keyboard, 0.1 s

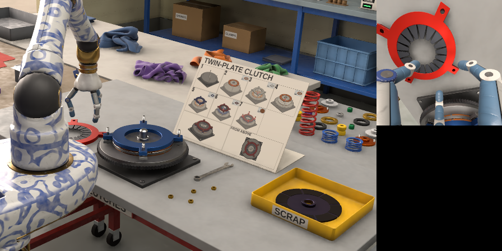R -297 739 1891, -1 100 -1, 100 1 9, 85, tips 0 -51 146, 44 25 146, -43 25 147. Base. Camera 822, 2 37 93, 100 -6 0

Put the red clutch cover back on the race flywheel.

> d2 f4 w1
